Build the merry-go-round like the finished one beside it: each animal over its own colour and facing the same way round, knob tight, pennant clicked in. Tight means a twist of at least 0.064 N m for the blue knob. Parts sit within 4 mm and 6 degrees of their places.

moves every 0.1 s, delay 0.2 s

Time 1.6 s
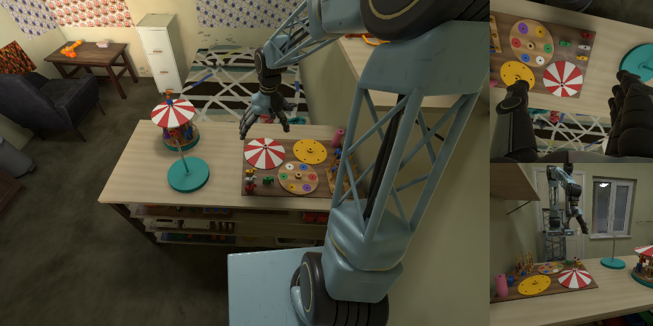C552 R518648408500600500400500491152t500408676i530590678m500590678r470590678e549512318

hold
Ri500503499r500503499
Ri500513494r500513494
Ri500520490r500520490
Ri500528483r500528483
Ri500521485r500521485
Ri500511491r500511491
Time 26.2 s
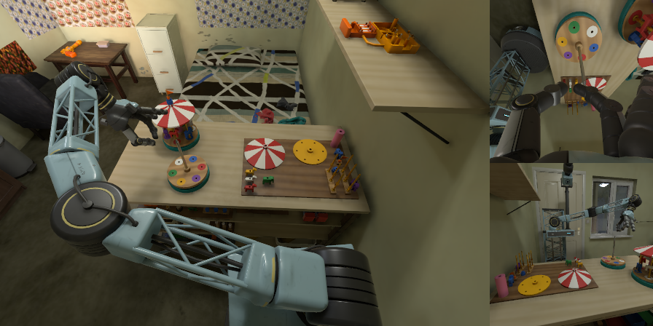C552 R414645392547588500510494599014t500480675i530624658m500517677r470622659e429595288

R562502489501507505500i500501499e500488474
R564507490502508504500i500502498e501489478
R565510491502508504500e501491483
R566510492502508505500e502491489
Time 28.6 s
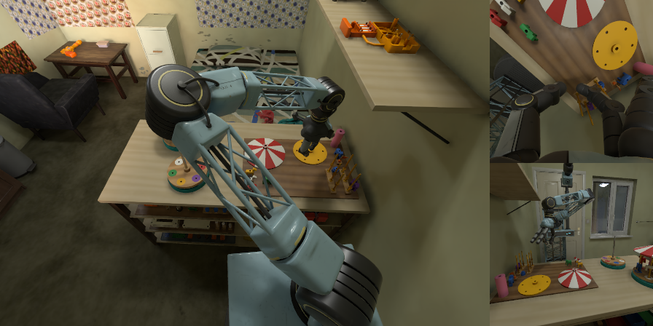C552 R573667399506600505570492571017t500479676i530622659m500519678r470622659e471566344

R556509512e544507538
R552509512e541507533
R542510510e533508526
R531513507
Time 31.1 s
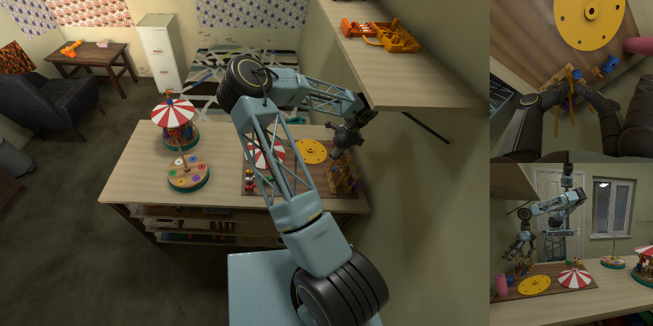C552 R606685407506600506570492571004t500485676i530621661m500513678r470624658e498576369

R469482502t500508497i500494504m500487495r500492506e474490481
R455484503i500496503r500492506e463491474
R444486504i500499500r500492505e456493468
R439487503i500501499r500492505e454495464
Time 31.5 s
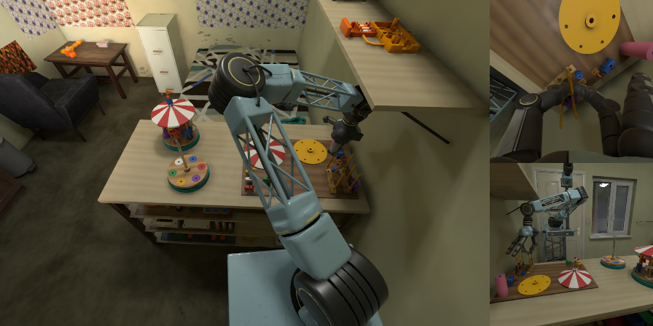C552 R596678408506600506570491570003t500486675i530608670m500512678r470614665e488572361

R438487503500500500500r500492505e456496462
R438487504i500495503m500488495r500492505e459497461
R438488504r500492504e462499461
R438488504e466500462
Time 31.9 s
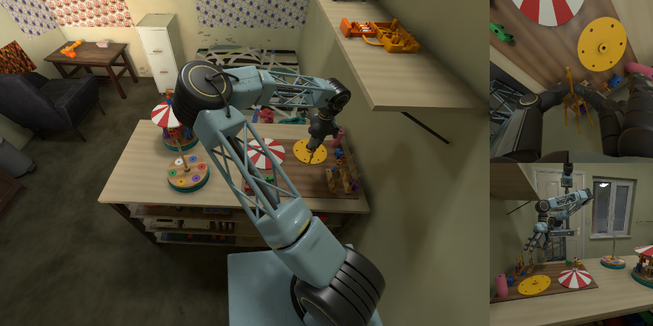C552 R571672409507600507570490570003t500486675i530608670m500512678r470604672e469571345

R438487504i500497501r500496502e469500462
R438487503i500498501r500496501e472501462
R438488503i500498501r500497501e475502463
R438488504i500496502e478503465
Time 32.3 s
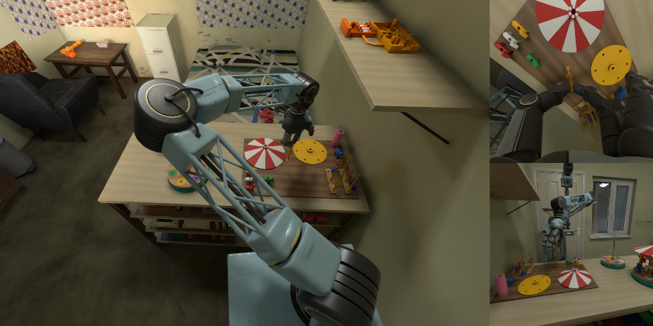C552 R544667410507600506570490570003t500486675i530602674m500512678r470597675e455571328

R438487504e480504467
R438487504e482504469
R438488503e485504471
R439488504e487504474
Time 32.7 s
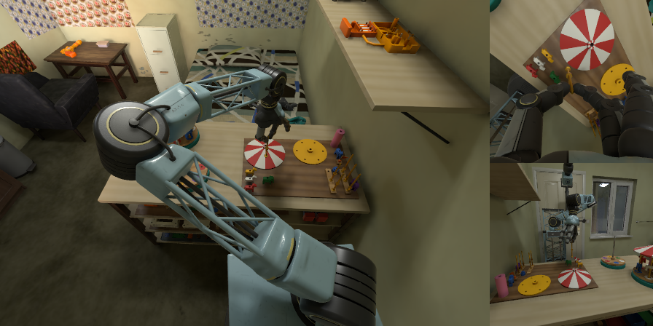C552 R517661411507600506570490570003t500486675i530598675m500512678r470595676e445573313

R439487504e489505477
R438487504e490505479
R438489503e491507482
R438491503i500498500e493506486
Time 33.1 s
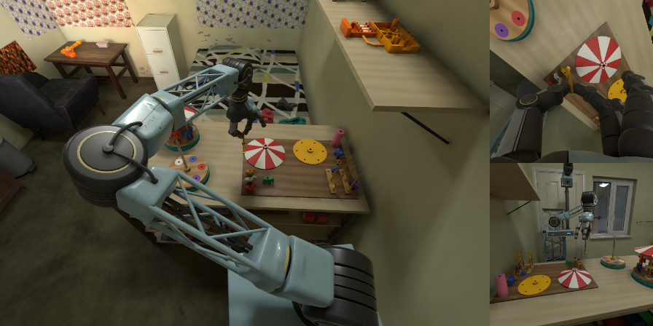C552 R491656413508600506570490570003t500486675i530598675m500512678r470595676e440576302

R438493504e494506488
R438494504i500498501e494508492
R437497504e494510495
R437500504e495511498
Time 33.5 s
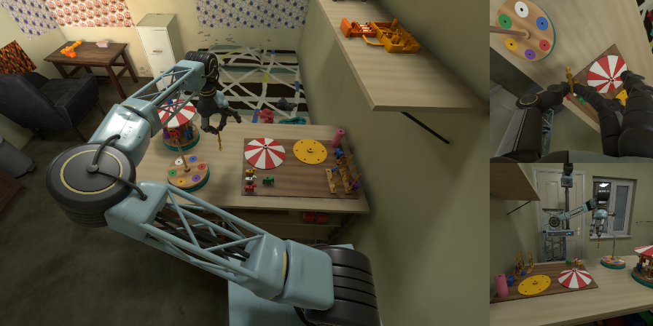C552 R464652414508600506570490570003t500486675i530596676m500512678r470595676e437579296

R438505504500500502500e495513500
R440510504e495516503
R445518503e495518505
R452525503e495520506
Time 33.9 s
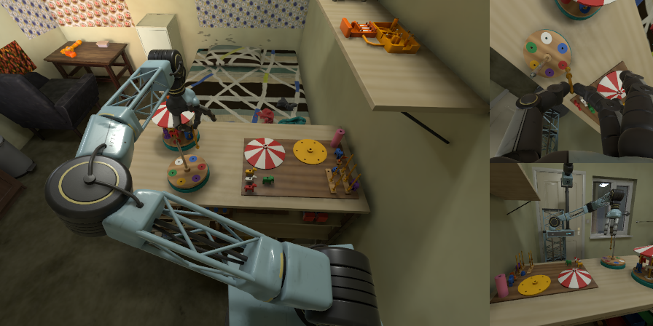C552 R437653415507600506571490570003t500486675i530595676m500512678r470595676e434586296

R463532503e495521506
R473536503e495522505
R485535502
R494529501
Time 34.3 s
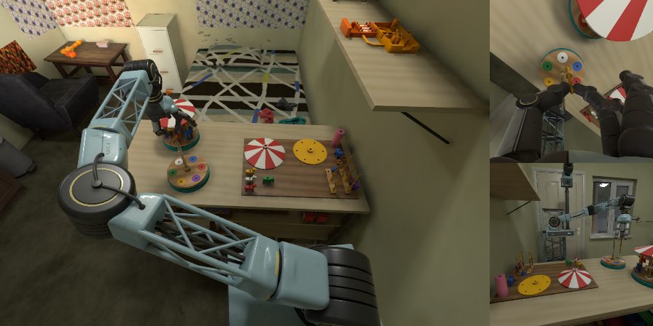C552 R418664416507600506571491570003t500486675i530595677m500512678r470595676e432595298

R499518501
R501511500
R501506500
hold
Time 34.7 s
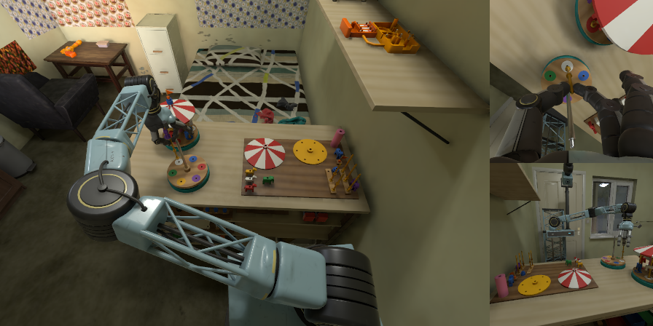C552 R414675416506600506571491570003t500486675i530595677m500512678r470595676e431599299

R500500500
hold
hold
hold
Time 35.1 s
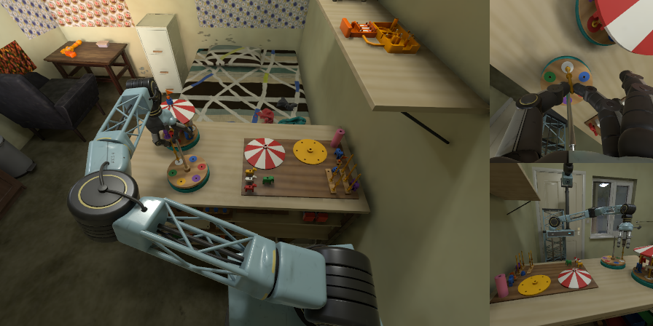C552 R414676416506600506571491570003t500486675i530595677m500512678r470595676e431599299

hold
R501500500
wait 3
R500500500
R501503500
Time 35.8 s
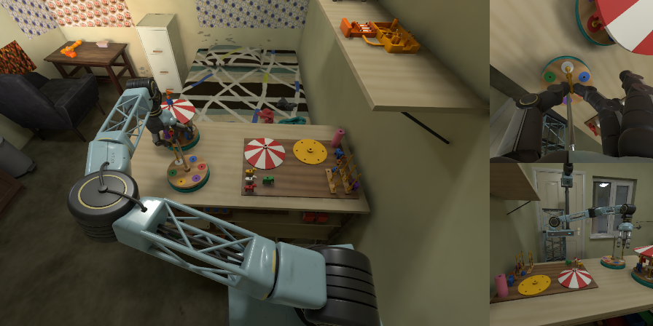C552 R415676416506600506571491570003t500486675i530595677m500512678r470595676e431599299

R501505500
R501505500e499505500
R500504500e499505500
R500504500e499504500
R500503500
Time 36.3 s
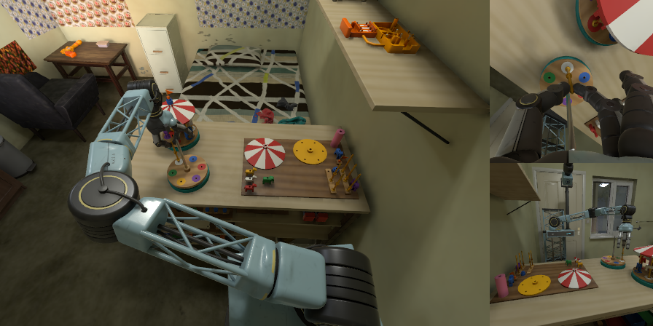C552 R415678416506600506571491570003t500486675i530595677m500512678r470595676e431601299

hold
hold
hold
R500503500
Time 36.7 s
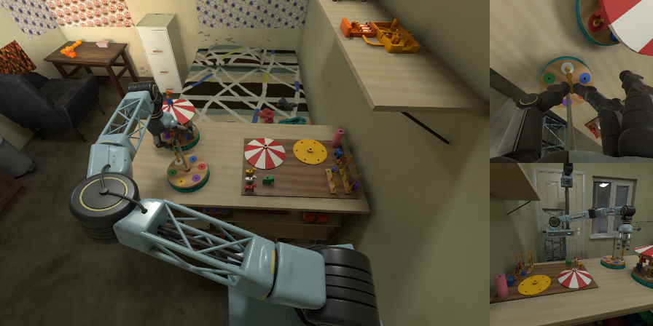C552 R415680416506600506571491570003t500486675i530595677m500512678r470595676e430601299

R500506500t500506497m500491496
Rt500502499m500497499
R501501500500499500500t500499500m500501500
hold
Rt500499500
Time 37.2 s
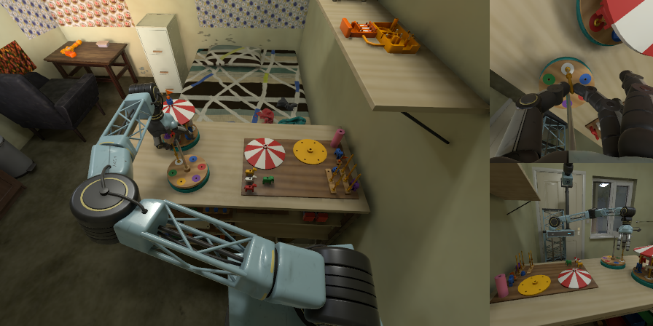C552 R415681416506600506570491570004t500485675i530595677m500513678r470595676e430602299

Rt500499500m500501500
Rt500497500m500503500
Rt500494500i500510495m500506500r500510495
Rt500495500i500517491m500505500r500517491
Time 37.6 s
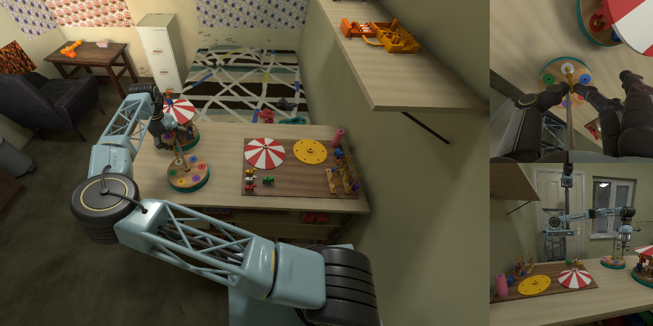C552 R415681416506600506570491571007t500484676i530595677m500514678r470595676e430602299

Ri500517490m500503500r500517491
R500499500i500514491r500516490
R500491500i500510492r500514490
R501481500i500510492r500510492
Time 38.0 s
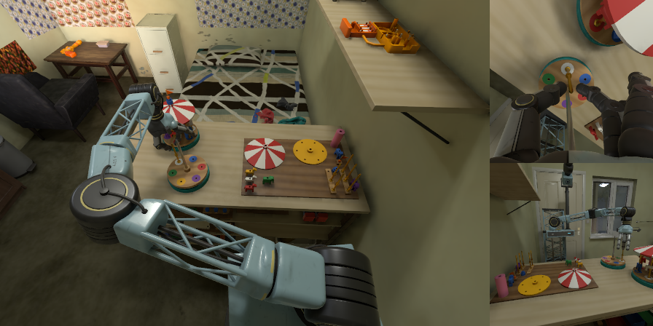C552 R415681416506600506570491571017t500479676i530611668m500519678r470611667e430602299

R505468500i500508493r500506494e503486499
R509458500r500503497e504482499
R521457500e505478499
R534462501
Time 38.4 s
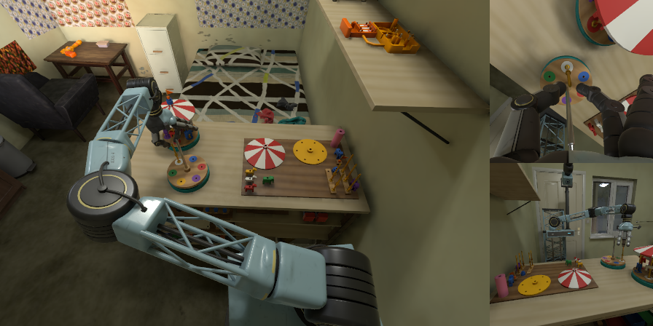C552 R416671416506600507570491571017t500479676i530623659m500519678r470623659e432596298

R547473501i500501499
R555480502e506482500
R560489502e505487502
R562496502e506488505
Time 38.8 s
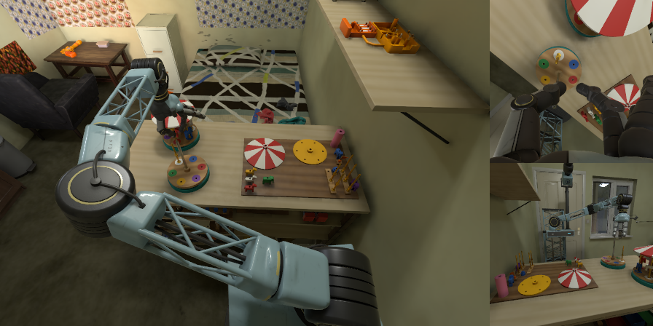C552 R432657417506600506570492571017t500479676i530624657m500519678r470624657e434586297

R563500502500501499500e506490508
R563503502500502499500e506494511
R563505501500506499500e506497514
R562507500499511499500e506499516
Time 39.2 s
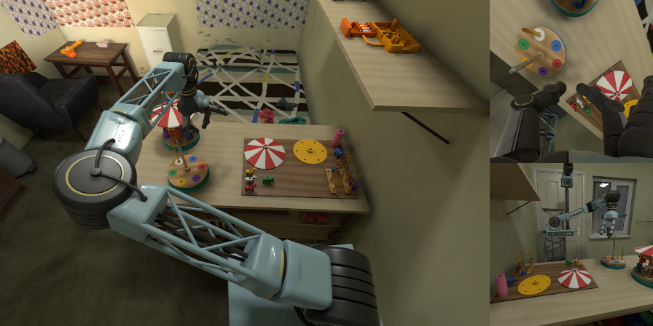C552 R458655418505600506570492570017t500479676i530625657m500519678r470624657e437581300

R562507498499515499500e506500518
R562507497500518499500e505504519
R562507495500519499500e506504520
R561507493500519499500e507504521
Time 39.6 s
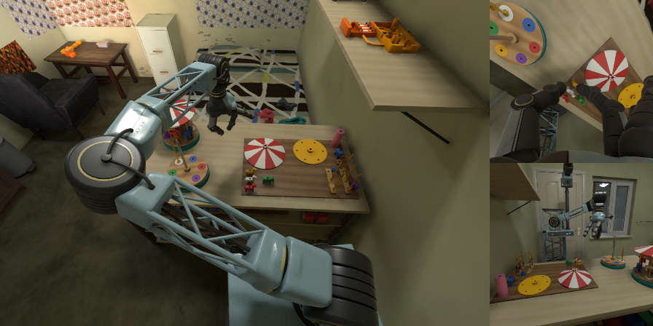C552 R484658418506600505582492557017t500479676i530625657m500519678r470624657e440581308

R562507492500518499500e508504522
R561507490500518499500e510504524
R560508487500518499500e511504525
R560507485500519499500e512505526
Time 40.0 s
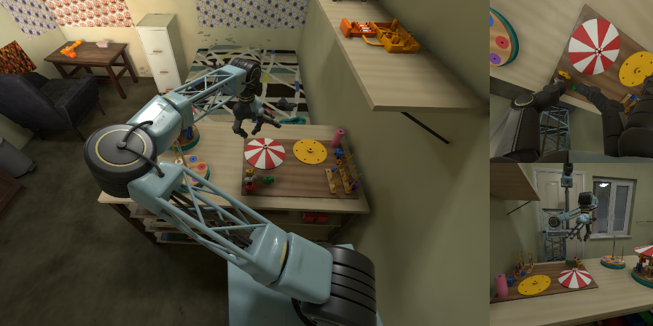C552 R511661415508600503594492533017t500479676i530625657m500519678r470624657e444582318

R560507483500519499500e514504527
R559507482500518500500e516504529
R558507480500514500500e518503529
R558507478499511499500e520501529
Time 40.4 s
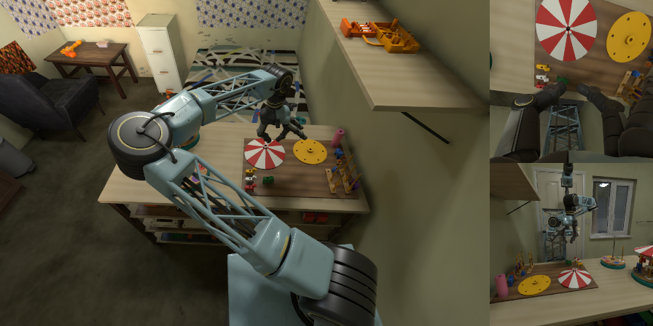C552 R536664408508600501600492505017t500479676i530625657m500519678r470624657e450583329

R557507476499506499500e522497528
R557507475e524495528
R557507474500501499500e527495528
R557507474e530495529
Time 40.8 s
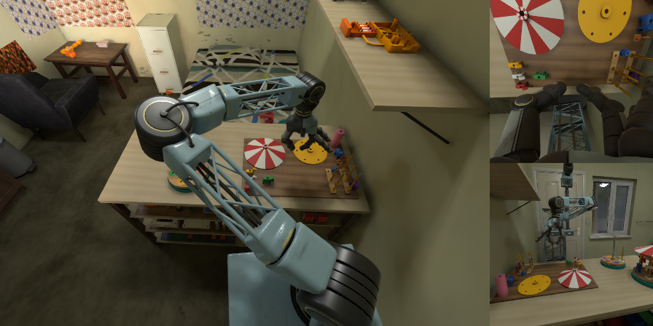C552 R561668399508600499599492492017t500479676i530625657m500519678r470624657e460581342

R556507475e533495530
R555506475e536495530
R550506477e536496527
R544507479e533498524
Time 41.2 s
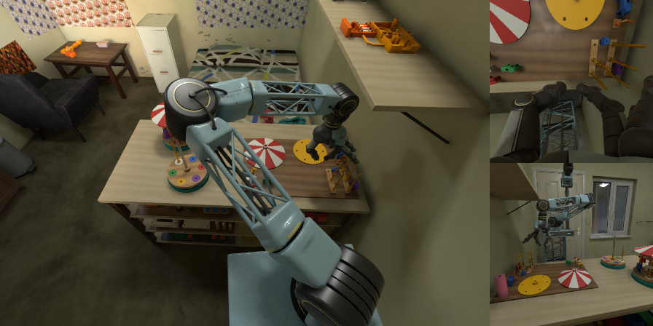C552 R585671388508600499599492491017t500479676i530625657m500519678r470624657e474579355

R534510484e528501520
R524512489e520504515
R514510494
R505508498
